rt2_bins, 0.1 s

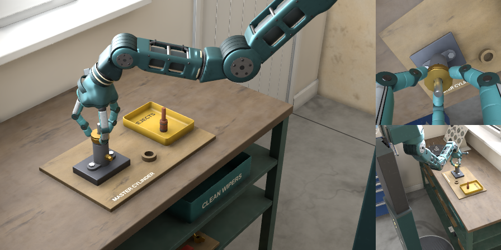R 569 267 124, 0 0 -100, -96 -29 0, 38, tips 0 -27 152, 23 13 152, -25 14 152. Base. Camera -173 1356 979, 35 -77 -54, -90 -43 2

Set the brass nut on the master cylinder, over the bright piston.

0 127 128 128 128 128 89 215 128 128 128 128 128 127 128 128 127 128 128 128
